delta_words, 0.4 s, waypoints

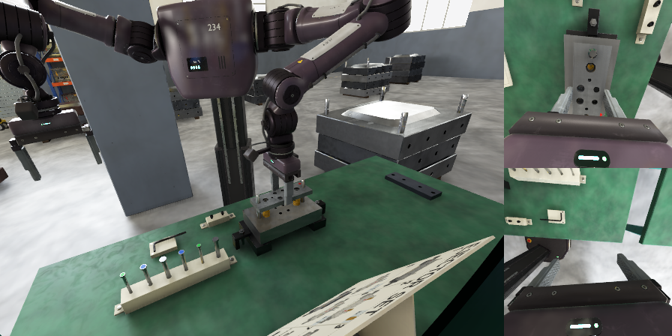R -446 209 482, 0 100 0, -82 0 -57, 110. L 56 359 537, 0 100 0, -44 0 90, 56. Base. Camera 481, -3 45 89, 100 7 0

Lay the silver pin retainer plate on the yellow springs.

R right 0 L left 1 down 5 tipaway 0 open 14 B500500500
